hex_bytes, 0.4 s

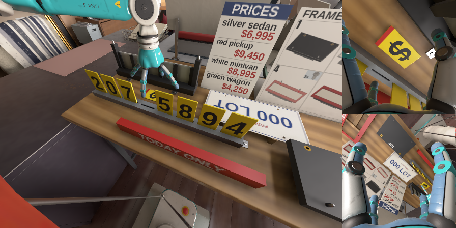R 377 -173 32, 0 100 0, -91 0 41, 126, tips 0 -73 123, 72 0 123, 0 72 123, -72 0 123. L -66 255 368, -1 100 0, 40 0 92, 126, tips 0 72 123, 95 0 109, 0 -72 123, -93 0 110. Base. Head 24 50. Camera 322, 0 77 64, 100 0 0

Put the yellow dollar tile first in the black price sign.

8008008008008008000008008008008008008008008008008008008008027FC82F80080080033D8007478048008008008008C3800800800800800800800800800
